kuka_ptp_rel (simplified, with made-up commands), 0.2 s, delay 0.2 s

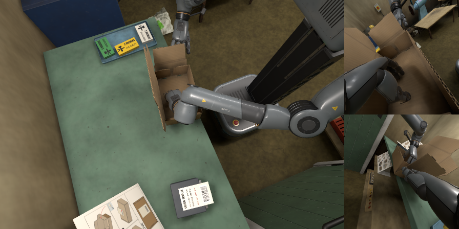R joints -11 39 -10 108 74 -52 -55, 452 -243 819, 14 18 -97, 54 81 23, 26, tips 58 103 74, 33 140 99, 6 152 102, -22 145 97. L joints 42 23 -49 69 77 -60 -56, 575 15 819, 0 0 -100, -4 100 0, 50, tips 16 -14 124, 27 -81 125, 6 -80 125, -16 -81 121. Torso joints 743. Base. Camera 698 296 1657, -10 -28 -96, -93 36 -1

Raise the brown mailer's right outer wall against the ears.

R: PTP_REL {A1 1.14, A2 0.43, A3 2.52, A4 -0.88, A5 5.91, A6 -2.76, A7 -4.33}
R: GRIP(27.4)
R: SET_middle({middle_x 0.0, middle_y 0.1, middle_z 1.0})
L: PTP_REL {A1 -0.04, A2 0.04, A3 -0.01, A4 0.15, A5 -0.07, A6 0.00, A7 0.10}
L: GRIP(35.6)
